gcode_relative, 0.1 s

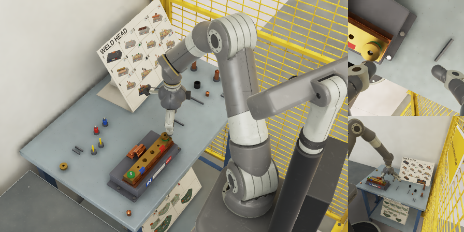R 440 -267 130, 0 0 -100, 32 -95 0, 83, tips 0 -57 176, 30 125 157, 0 49 178, -30 124 157. Camera -69 748 1446, 29 -59 -75, -89 -45 0

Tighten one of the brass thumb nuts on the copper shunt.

G91 G1 X-0.3 Y18.3 Z-0.1 A0.0 B0.0 C0.0 S67.2
M100 (thumb) 0.0 2.6 0.0
M100 (middle) 0.0 -3.7 0.0
